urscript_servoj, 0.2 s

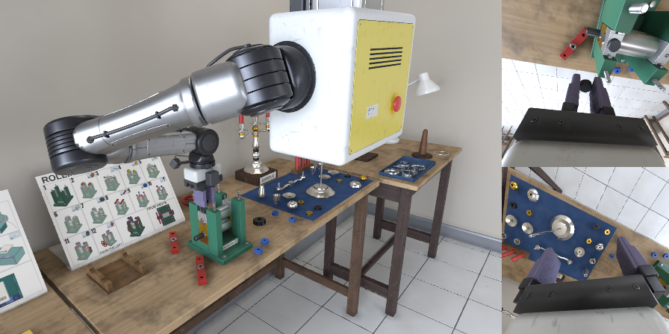R joints -42 121 12 125 96 -71 12, 327 -422 320, -31 -22 -93, -57 82 0, 94. L joints 68 39 -100 128 62 -83 -87, 338 126 216, 0 0 -100, 0 -100 0, 19. Torso joints 487. Base. Camera -376 710 625, 64 -70 -32, -74 -67 -2
servoj([-0.7352, 2.1093, 0.2054, 2.1810, 1.6836, -1.2398, 0.2016]) # right
rq_move(0) # right
servoj([1.1955, 0.6836, -1.7513, 2.2408, 1.0832, -1.4420, -1.5237]) # left
rq_move(202) # left
set_torso([0.487])
set_base([0.000, 0.000, 0.0000])

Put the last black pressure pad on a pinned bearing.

servoj([-0.7368, 2.1080, 0.2053, 2.1800, 1.6824, -1.2379, 0.2009]) # right
servoj([1.2315, 0.5380, -1.7210, 2.1529, 1.1500, -1.4716, -1.4826]) # left
rq_move(255) # left
set_torso([0.488])
set_base([0.000, 0.000, 0.0001])
